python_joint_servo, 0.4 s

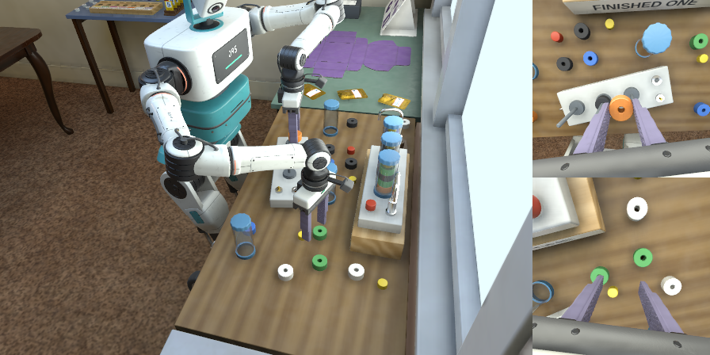R joints 86 46 -96 85 -92 81 -129, 519 -275 88, -1 0 -100, -21 -98 0, 64. L joints 102 11 -95 106 -80 84 -71, 351 -16 188, 0 1 -100, 27 -96 -1, 41. Torso joints 350. Base. Camera 795 -985 946, -38 65 -66, 89 45 -7
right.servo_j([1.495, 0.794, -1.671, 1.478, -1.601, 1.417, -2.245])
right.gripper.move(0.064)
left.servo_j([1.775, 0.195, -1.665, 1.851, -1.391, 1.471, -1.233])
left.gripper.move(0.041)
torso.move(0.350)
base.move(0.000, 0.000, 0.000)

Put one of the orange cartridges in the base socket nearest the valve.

right.servo_j([1.430, 0.763, -1.670, 1.235, -1.601, 1.355, -2.411])
left.servo_j([1.760, 0.102, -1.665, 1.809, -1.404, 1.455, -1.183])
left.gripper.move(0.031)
